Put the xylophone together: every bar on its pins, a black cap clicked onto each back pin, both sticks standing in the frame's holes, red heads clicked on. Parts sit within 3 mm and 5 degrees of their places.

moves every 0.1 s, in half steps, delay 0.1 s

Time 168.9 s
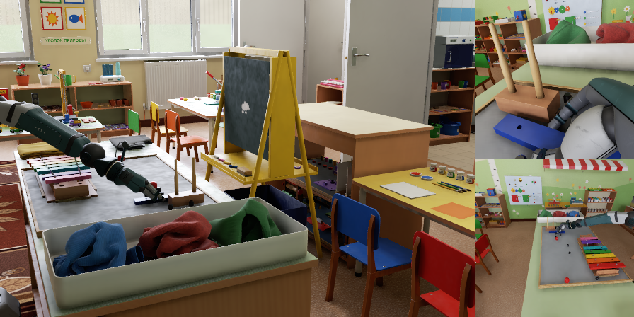C514 R439625631564567537551500414016t515525625i515568626m506544574e307562652

Rt501515496i502485496m501500497
Rt501520494i502481494
Rt501513497i502488497m500500497
Rt500508498i501493498m500500497
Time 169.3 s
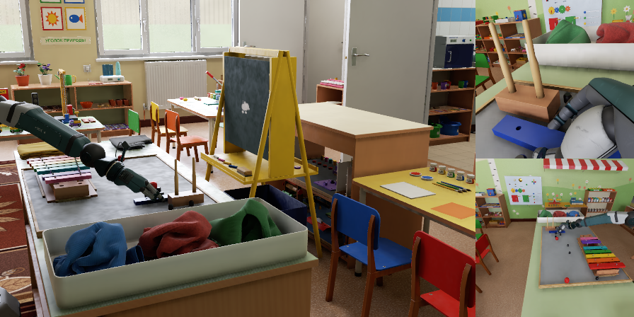C514 R439625631564567538551500414013t515527624i515566625m507544571e307562652

Rm500500497
Rm500500497
Rt500507498m500500497
R490488478
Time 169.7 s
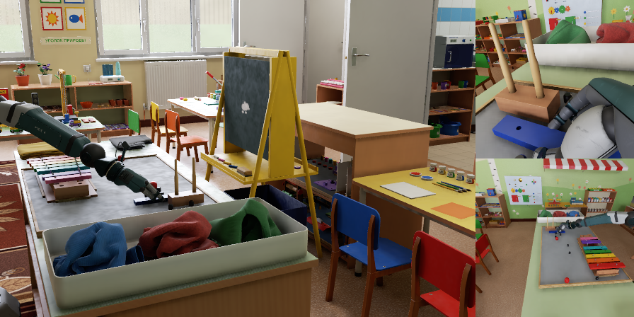C514 R440625631564567538551500414014t516526624i515567625m507544567e307562652

R490460478m500500497
R491440477
R492440479
R492460479t501508499m500501498
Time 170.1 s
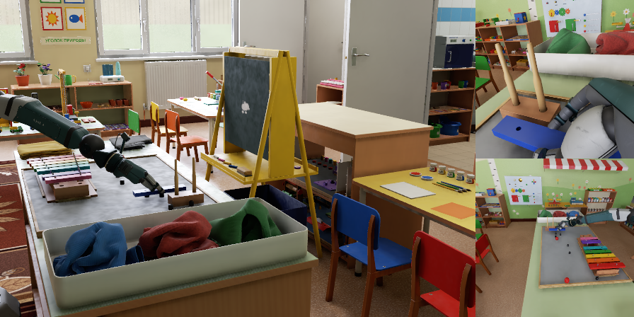C514 R439615631564567537551500414014t515526624i515567625m507544564e305556653

hold
R490496478
hold
hold
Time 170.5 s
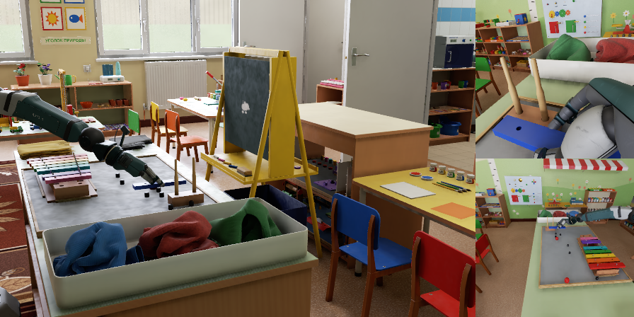C514 R439613631564567537551500414015t515526624i515567625m507545562e305554653

R491502477 B496500500
B483500500
B466500500
B454500498
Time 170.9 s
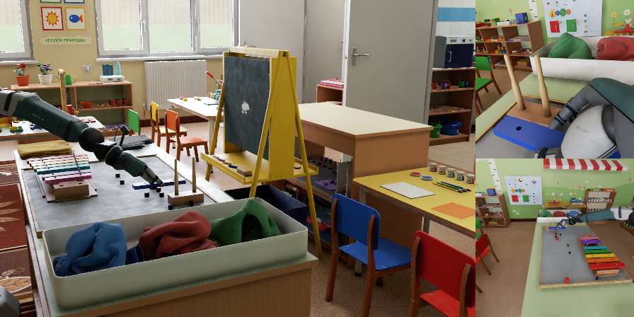C514 R437613637563567538551500414015t515526624i515567625m507545562e302555659

B451500498
B457500499
Rt501509498i501492498 B471500499
Rt501508498i501493498
